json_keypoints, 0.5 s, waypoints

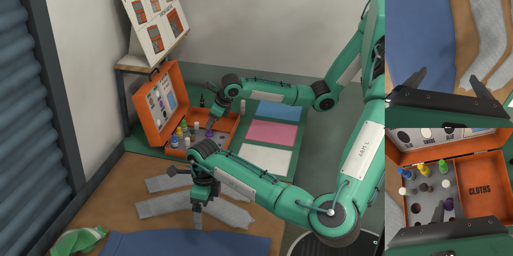R 657 -77 82, 42 -1 -91, 0 -100 1, 23. L 522 419 115, 0 0 -100, 0 -100 0, 110. Base. Camera 251 1264 999, 28 -78 -55, -95 -32 -3
{"right": {"points": [606.6, -75.7, 190.5, 657.4, -55.2, 81.6, 657.5, -97.9, 81.9]}, "left": {"points": [522.7, 419.4, 234.5, 522.4, 354.2, 114.6, 522.4, 484.2, 114.4]}, "base": [0.0, 0.0, 0.000]}

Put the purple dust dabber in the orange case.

{"right": {"points": [606.8, -75.7, 178.9, 657.7, -57.5, 70.1, 657.8, -95.4, 70.4]}, "left": {"points": [522.5, 419.5, 234.5, 522.4, 354.4, 114.6, 522.3, 484.4, 114.5]}, "base": [-0.1, 0.2, 0.000]}
